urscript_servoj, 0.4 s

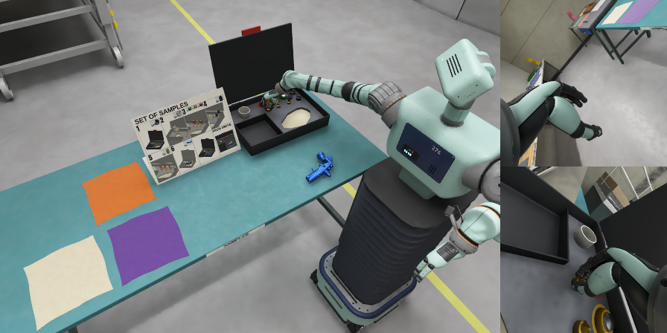R joints -27 50 48 70 84 -62 -2, 163 -770 51, 3 -1 -100, 80 -61 3, 10, tips 13 28 105, 18 49 105, 3 52 106. L joints 45 96 -23 144 103 -92 94, 358 271 304, 0 0 -100, -100 0 0, 50, tips 13 -8 105, 18 -71 105, 4 -71 105. Torso joints 319. Base. Camera 969 376 1180, -34 -57 -75, -85 52 0
servoj([-0.4657, 0.8659, 0.8297, 1.2298, 1.4651, -1.0807, -0.0429]) # right
rq_move(223) # right
set_thumb([0.013, 0.028, 0.105]) # right
set_index([0.018, 0.049, 0.105]) # right
set_middle([0.003, 0.052, 0.106]) # right
servoj([0.7809, 1.6791, -0.3969, 2.5089, 1.7915, -1.6035, 1.6464]) # left
rq_move(97) # left
set_thumb([0.013, -0.008, 0.105]) # left
set_index([0.018, -0.071, 0.105]) # left
set_middle([0.004, -0.071, 0.105]) # left
set_torso([0.319])
set_base([0.000, 0.000, 0.0000])

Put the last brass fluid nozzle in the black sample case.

servoj([-0.4586, 0.8647, 0.8261, 1.2198, 1.4616, -1.0747, -0.0517]) # right
rq_move(255) # right
set_thumb([0.013, 0.037, 0.102]) # right
set_index([0.018, 0.044, 0.104]) # right
set_middle([0.004, 0.048, 0.103]) # right
set_index([0.018, -0.070, 0.105]) # left
